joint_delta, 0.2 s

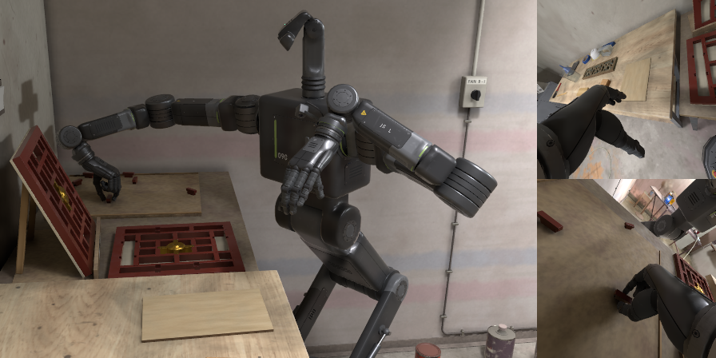R joints 80 75 -88 63 110 -111 -149, 326 -560 876, 0 0 -100, -74 67 0, 7, tips 15 31 124, 15 63 125, 7 43 74, -10 41 66, -21 40 59. L joints 78 69 -39 142 80 -103 64, 338 253 1081, 0 0 -100, -100 0 0, 96, tips 15 12 123, 21 -106 124, 4 -106 125, -13 -107 122, -28 -104 102. Torso joints 275. Base. Camera 1240 1021 1497, -69 -66 -30, -70 72 2

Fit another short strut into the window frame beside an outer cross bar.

R500502500503500500500495t500504500i501495500m500500500r500500500l500500500 B500500500
